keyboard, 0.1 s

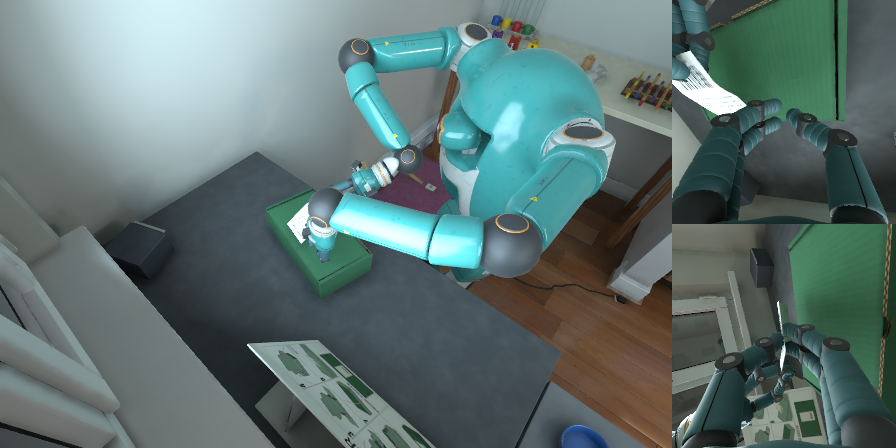R -22 677 625, -86 43 -27, 40 90 16, 0, tips 0 -7 145, 12 5 147, -12 6 146. L -39 702 517, -12 94 32, 30 34 -89, 4, tips 0 11 146, 12 -10 146, -12 -10 146. Base. Camera 838, 0 77 64, 100 -1 0

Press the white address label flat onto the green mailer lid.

R> f6 L> x1
